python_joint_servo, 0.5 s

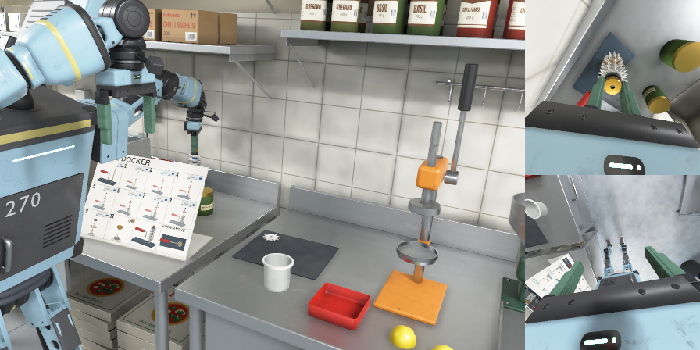R joints 136 12 -79 72 -63 115 -112, 428 -51 491, 0 0 -100, 0 -100 0, 110. L joints 7 119 -101 53 17 68 103, -19 848 208, -1 0 -100, 42 -91 0, 27. Torso joints 491. Base. Camera 1030 -730 684, -40 87 -29, 90 43 5
right.servo_j([2.377, 0.218, -1.374, 1.249, -1.105, 2.012, -1.947])
right.gripper.move(0.110)
left.servo_j([0.127, 2.072, -1.758, 0.926, 0.291, 1.181, 1.800])
left.gripper.move(0.027)
torso.move(0.491)
base.move(0.000, 0.000, 0.000)

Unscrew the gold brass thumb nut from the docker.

left.servo_j([0.025, 2.062, -1.768, 0.921, 0.401, 1.202, 2.258])
left.gripper.move(0.000)
